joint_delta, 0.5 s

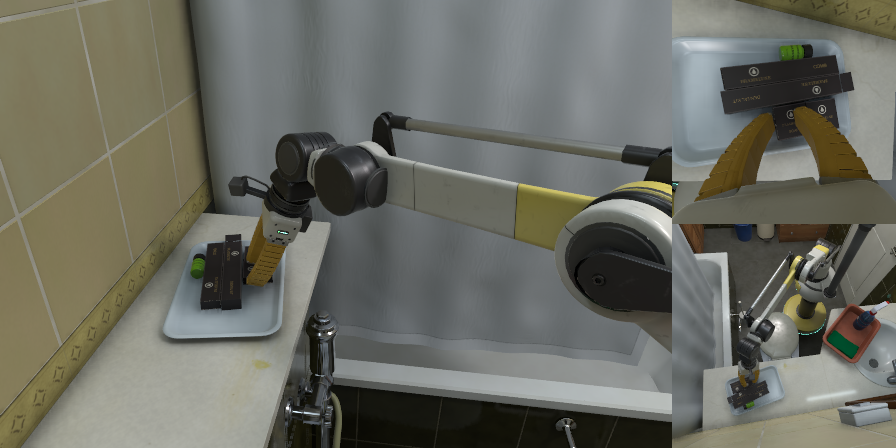R joints -50 67 98 10 67 -60, 564 713 22, 12 41 -91, 93 26 24, 31. Torso joints 13. Camera -160 474 540, 86 11 -49, 14 -99 1

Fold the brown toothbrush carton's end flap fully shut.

R498467493496469511505
